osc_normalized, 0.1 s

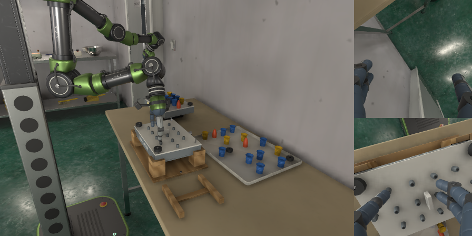R 319 -398 138, 5 18 -98, 24 95 18, 76, tips 0 -47 146, 12 45 147, -12 47 147. L 647 449 194, 0 1 -100, -77 64 1, 126, tips 0 75 145, 12 -74 147, -12 -74 147. Base. Camera -22 -1156 535, 45 80 -38, 87 -49 1

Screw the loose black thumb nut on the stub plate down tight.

[-0.017, -0.038, -0.006, -0.018, -0.001, 0.085, 0.10, 0.000, 0.023, 0.000, 0.000, -0.023, 0.001, 0.000, -0.025, 0.003, 0.000, 0.000, 0.000, 0.000, 0.000, 0.000, -1.00, 0.000, 0.000, 0.000, 0.000, 0.000, 0.000, 0.000, 0.000, 0.000, 0.000, 0.000, 0.000]
